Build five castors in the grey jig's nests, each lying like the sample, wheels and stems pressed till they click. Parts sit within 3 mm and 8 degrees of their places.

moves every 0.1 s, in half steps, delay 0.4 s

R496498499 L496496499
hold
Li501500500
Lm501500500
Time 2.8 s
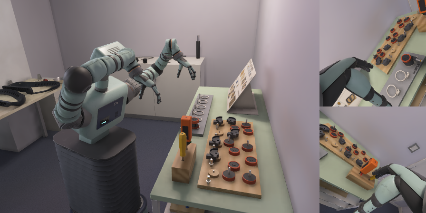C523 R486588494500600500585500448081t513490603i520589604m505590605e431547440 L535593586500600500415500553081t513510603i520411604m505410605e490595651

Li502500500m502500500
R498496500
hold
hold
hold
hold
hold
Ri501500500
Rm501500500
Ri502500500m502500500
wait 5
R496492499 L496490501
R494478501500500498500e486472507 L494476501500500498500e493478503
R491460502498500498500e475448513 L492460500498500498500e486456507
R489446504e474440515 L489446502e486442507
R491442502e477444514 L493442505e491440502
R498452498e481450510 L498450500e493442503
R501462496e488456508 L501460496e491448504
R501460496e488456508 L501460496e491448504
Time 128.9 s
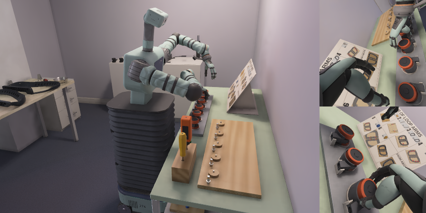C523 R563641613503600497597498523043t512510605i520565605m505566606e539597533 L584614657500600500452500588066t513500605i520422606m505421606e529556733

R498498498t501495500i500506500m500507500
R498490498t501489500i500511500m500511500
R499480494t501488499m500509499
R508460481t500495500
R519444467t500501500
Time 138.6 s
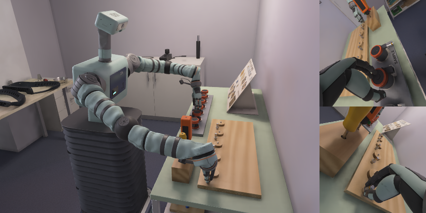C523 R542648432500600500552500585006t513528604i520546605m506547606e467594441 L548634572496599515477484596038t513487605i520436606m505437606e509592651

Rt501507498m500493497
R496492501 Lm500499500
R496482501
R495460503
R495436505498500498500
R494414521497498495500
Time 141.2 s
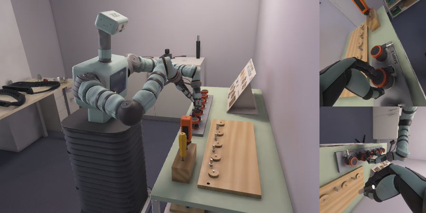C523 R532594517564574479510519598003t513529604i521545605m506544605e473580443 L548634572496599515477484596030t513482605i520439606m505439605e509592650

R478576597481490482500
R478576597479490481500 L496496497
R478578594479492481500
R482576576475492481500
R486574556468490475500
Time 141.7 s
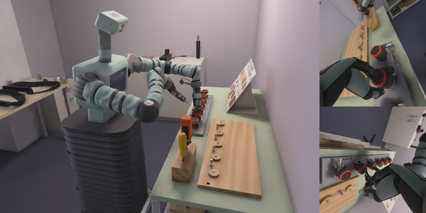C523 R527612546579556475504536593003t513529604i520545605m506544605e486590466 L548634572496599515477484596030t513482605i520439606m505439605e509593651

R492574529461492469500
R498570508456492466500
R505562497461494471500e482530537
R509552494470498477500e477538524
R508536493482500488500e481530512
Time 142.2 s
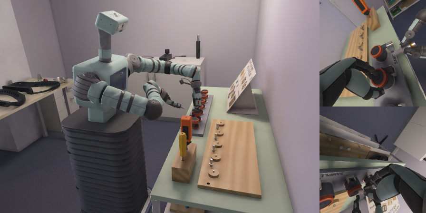C523 R523632569590532471506557582003t514530604i520546605m506544605e488600492 L548634572496599515477484596030t513482605i520439606m505439605e510593650

R505520495e489518502
R503506496500500500500e496508497
hold
hold
hold
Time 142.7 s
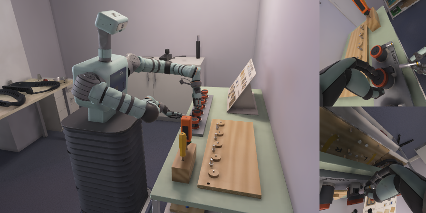C523 R525647570595500470519577561003t514530604i520546605m506544605e483609501 L548634572496599515477484596030t513482605i520439606m505439605e509592650

Rt499510497
hold
R496498497 L496496497
R497498495
hold
Rt499507498i499497499m499496498
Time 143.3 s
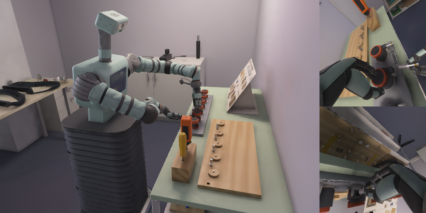C523 R526648570595500470519577561003t514530604i520546605m506544605e482610501 L548634572496599515477484596030t513482605i520439606m505439605e509592650

R498496500
R500496500500498500500
R507496497500490500500t499508498 L496500499
R514494493500482502500
R514494493 L498502498
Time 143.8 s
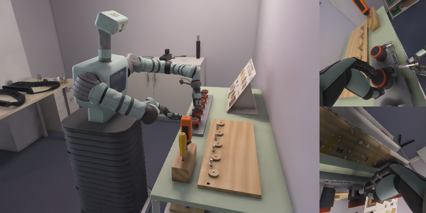C523 R526648569595500470519577561003t513529604i520546605m505544605e482610500 L548634572496599515477484596030t513482605i520439606m505439605e510592650

R511496494 L498502498
R507498495 L496502499
R505496497 L496502499
R507496497 L496502499
R507496495 L498502500
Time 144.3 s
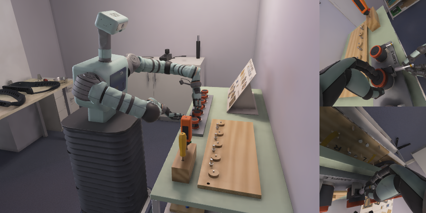C523 R528648569598501478513577562003t513529605i520546605m505544605e485606497 L548635572496599515477484596030t513482605i520439606m505439605e509593650

hold
L498498498500500498500
L496496497
L496496499
R498498500
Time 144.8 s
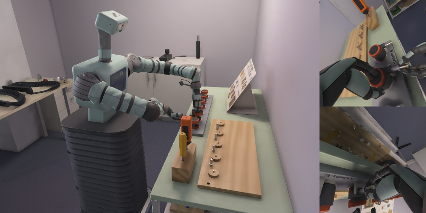C523 R531648568598501478513577562003t513529605i520546605m505544605e485605496 L548636572496599515477484596030t513482605i520439606m505439605e509594650

R505498497 L498506500
R511496494 L498514500
R516496493500498500500 L498516500
R520498494 L498520502i500498500
R522498494 L497522504502500502500m500499501
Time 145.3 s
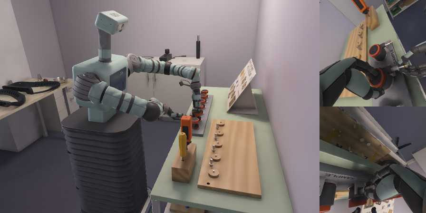C523 R531648568598501478513577562003t513529605i520546605m505544605e485605496 L548636572497599515477484596030t513482605i520439606m505439605e509594650

R522498494 L499524504i500496501
R522496494t499509497i500496499 Lm500497502
R526496493t499510497 L499524506
Rt501511496i499495498 Li501494502m501496502
R522496494 L499522506
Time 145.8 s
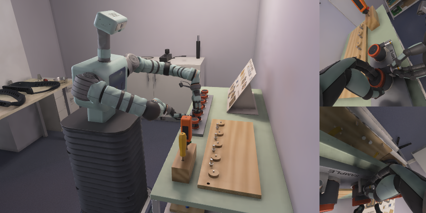C523 R535648567598501479512577563003t513529605i520546605m505543604e486603496 L548638571497599514477486596028t513482605i520442604m505441604e509595650

R511496498 L499516506505500503500i501493503m501495503
R498496502 L499510506m501495503
R489496504e499500504 L499506504i501492502
R485496505e499500506 L497504504
R485496505e499502504 L498504502i501492501m501496502
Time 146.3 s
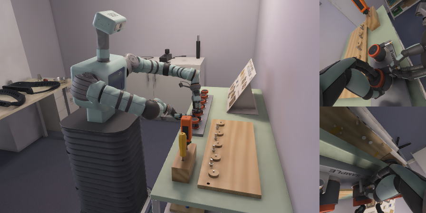C523 R536648566598502479512577563002t513529604i520545605m505542603e486602495 L548638571498599513477487596028t513482605i519442604m505441604e508596650

Li501492501
Ri498494498m500496498
Lm499496501
R493498503t500507498i499495498 L498504502t500501500i500492501m499495501
R496498501t500502499i500498499m500499499 L498498500t500503500i500490500m499494501
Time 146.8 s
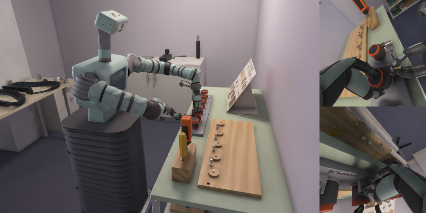C523 R535648567598501479513577562002t513530604i520546605m505543604e486603496 L548638572496599514477485596030t513482605i520440606m506439606e509595650

R500496498t500499500i500501500m500501500 L498492500500500500500i500490500m499494501
Rt500499500m500502500 L498484498m499495500
R496496499500500498500t500499500i500502500m500503500 L496478497i500501499m500499499
R487496501t500498500i500502500m500503500 L497482495i500506500m500503499
R477496503500500500500t500494500i500507499m500508500 L500490492500502500500i500506499m500504499
R464492505504500503500t500489500i499512499m500514500 L503494486498504500500i500504500
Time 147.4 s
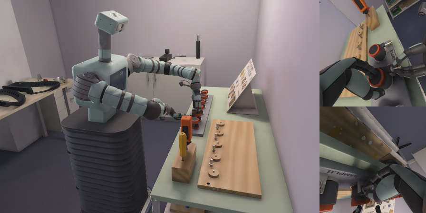C523 R535648567598501479513577562004t514529604i521547605m505543604e486603496 L548637572496599514477485596039t513484605i520432606m505434607e509594651

R458484508513500507500t499491500i499510500m500513501 L504494480498504500500
R468470506528502512500t499495500 L506492473498506500500
R484454501541506519500 L509492467498508500500
R492446498550508525500 L511492459498510502500
R498444498554510526500m500501500e500494459 L511492455496512501500
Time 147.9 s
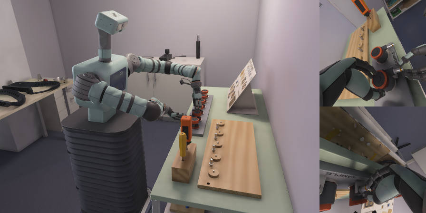C523 R530647568598502479512576563018t513523604i521555605m505552604e486604495 L548634570496599514479486597037t513485605i520436605m505436605e510593649

R500440492554514527500e498498461 L514490454496514499500
R500440482552518527500e492506458 L514490454496514499500
R498440453550522527500e484510439 L514494452496512499500
R496440423546524526500e476506417 L512496451496512499500
R494440401544526525500 L512496451496512499500
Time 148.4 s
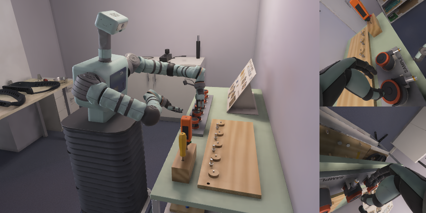C523 R526637569594529479505548588030t513518604i520560605m505560605e485605486 L552633561497599511487488598036t513485605i520436606m505436605e515594641

R495440389542528525500 L514496452496512499500
R495440387540530525500 L514496452496512499500
R495440387537532526500 L514496452496514499500
R497440387533534527500 L514496454496514499500
R497440385531536529500 L514494454496512497500
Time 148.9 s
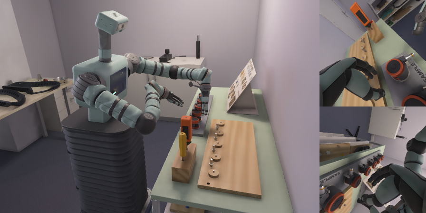C523 R525622554578561482518506598030t512518604i520560605m505561605e480606468 L556632547497600508499492600036t513485605i520436606m505436605e520596627

R497440385531538529500 L514494452495512497500
R495442387529540528500 L514496452494512499500
R495442387524542530500 L514494454496512499500
R497440385522544531500 L513494458496512497500
R499440387518544532500 L510494461496510497500
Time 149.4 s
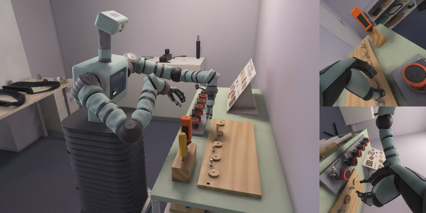C523 R523606523555583488548481586030t512518604i520560605m505561605e467600443 L561631534498600505512495599036t513485605i520436606m505436605e523596612

R499440389516544532500 L509494467496510497500
R496442393514542531500 L507494475498508498500
R496446399510540531500 L506496481498506500500
R497460426506530522500 L502496488
R497474454503520513500 L499496494
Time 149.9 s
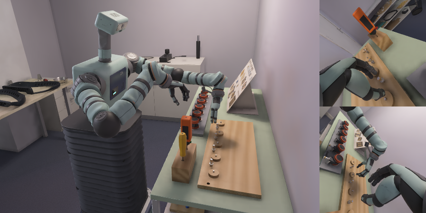C523 R521591491525597494582482554031t512518604i520560605m505561605e452581426 L565631521499600501523499597036t513485605i520436606m505436605e523593596

R498486479500510508500
hold
R499496504
hold
hold
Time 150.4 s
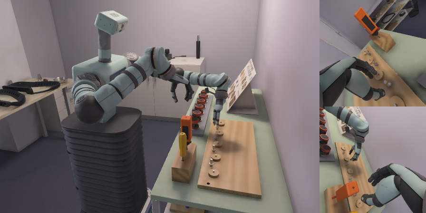C523 R520579468501600500597499525031t512518604i520560605m505561605e443565422 L567631516500600500528500596036t513485605i520436606m505436605e522589587

hold
R499498506 L497496505
L498496508
R499498506
hold
hold
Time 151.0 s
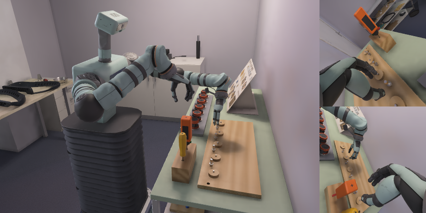C523 R520579467499600499597501523031t512518604i520560605m505561605e443565422 L567631516500600500528500596036t513485605i520436606m505436605e522589587

hold
B500497500
B500489500
B500477500
B500464500
B500453500
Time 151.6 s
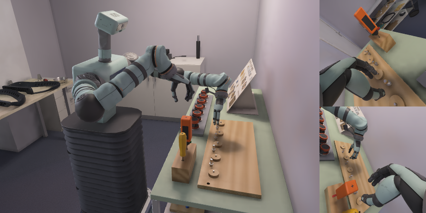C523 R520579468499600499597501524031t512518604i520560605m505561605e443565422 L567630516500600500528500596036t513485605i520436606m505436605e523589587

B500445499
B501440499
B501439500
B500440500
B500444500
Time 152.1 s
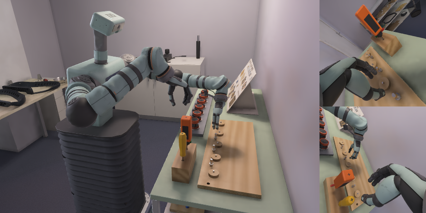C523 R516579454499600499597501524031t512518604i520560605m505561605e438565408 L563631503500600500528500596036t513485605i520436606m505436605e518589572

B500451500
B500461499
B500472499
B500485500
hold
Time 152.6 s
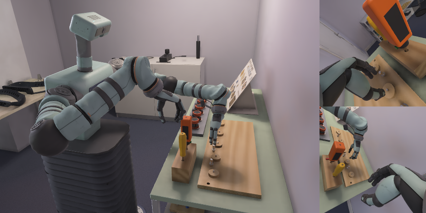C523 R506579421499600500597501523031t512518604i520560605m505561605e429565376 L553631470500600500528500596036t513485605i520436606m505436605e509589541

hold
hold
hold
hold
hold
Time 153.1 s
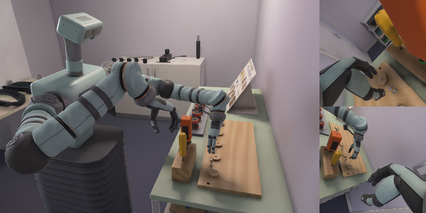C523 R502579409499600500597501523031t512518604i520560605m505561605e426565364 L549630457500600500528500596036t513485605i520436606m505436605e505590529

hold
hold
hold
hold
L497520504t500495500i500506500m500505500
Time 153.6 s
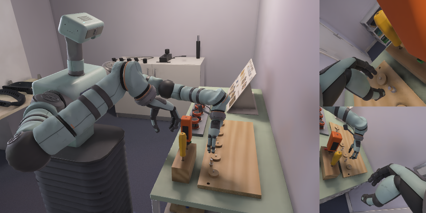C523 R502579409499600500597501523031t512518604i520560605m505561605e425565364 L549630457500600500528500596036t513485605i520436606m505436605e505589529

L497542505500502500500
L497550505t500495500i500506500m500505500
L497548504t500495500i500506500m500505500
L497542504t500495500i500506500m500505500
L497536504t500495500i500506500m500505500
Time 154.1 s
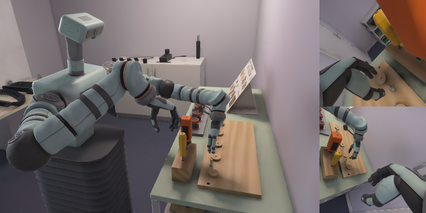C523 R502579409499600499597501523031t512518604i520560605m505561605e426565364 L550632458500600500528500596034t513484605i520438606m505437605e505590529

L497526504t500495500i500506500m500505500
L495516503t500494500i500506500m500505500
Lt500494500i500507500m500505500
L497498504t500494500i500507500m500505500
Lt500494499m500505500
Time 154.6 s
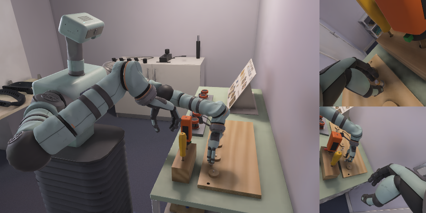C523 R502579409499600499597501523031t512518604i520560605m505561605e426565364 L550646458499600500529500596018t513477605i520447606m505446605e503595525

Lt500496499m500501500
Lt500492497i498505498m500503498
L495494503t501489496i497507497m500504497
L495486503t501487496m500506497
L497472505t502488496
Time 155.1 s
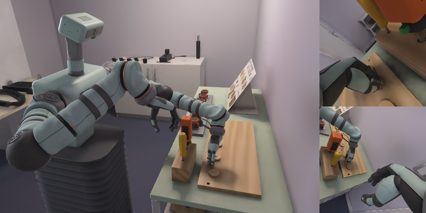C523 R502579409499600499597501523031t512518604i520560605m505561605e426565364 L550648458500600500529500596005t513471605i521454607m505452606e502595523

L497456505m500507496
L497440505t503489496
L497428504
L495438503
L497458504
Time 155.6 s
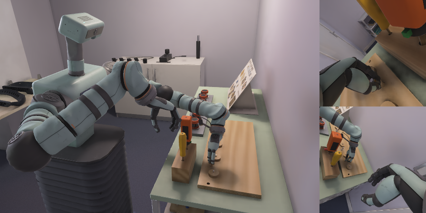C523 R502579409499600499597501523031t512518604i520560605m505561605e426565364 L550646458500600500529500596004t511469605i520455606m505451606e503595525

L497478504
hold
hold
Lt504489497m499508496
hold
